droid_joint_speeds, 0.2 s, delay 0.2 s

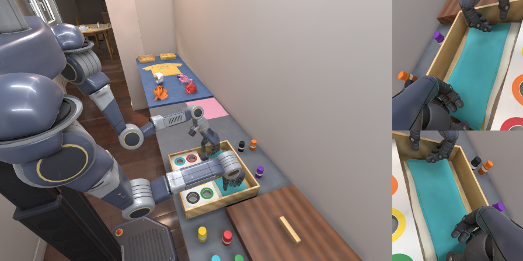R joints -25 22 27 73 7 -71 -40, 516 -111 67, -14 -11 -98, 79 59 -17, 23, tips 15 28 125, 21 66 126, 4 66 125, -13 66 121, -27 68 110. L joints -37 28 48 70 0 -72 -50, 524 108 66, -13 11 -99, -77 62 17, 23, tips 15 -28 124, 21 -66 125, 4 -66 125, -13 -67 122, -27 -68 109. Torso joints 722. Base. Camera 224 -499 750, 28 73 -63, 93 -37 -1

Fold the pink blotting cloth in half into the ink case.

[-0.16, 0.02, 0.19, 0.32, -0.06, -0.26, 0.08, 0.68, 0.000, -0.008, 0.000, 0.000, 0.006, 0.000, 0.000, 0.006, 0.000, 0.000, 0.008, 0.000, 0.004, 0.007, 0.000, -0.05, 0.03, -0.02, 0.30, -0.03, -0.24, 0.12, 0.67, 0.000, 0.009, 0.000, 0.000, -0.012, 0.000, 0.000, -0.013, 0.000, 0.000, -0.008, 0.000, 0.000, -0.013, 0.000, -0.002, 0.000, 0.000, 0.00]
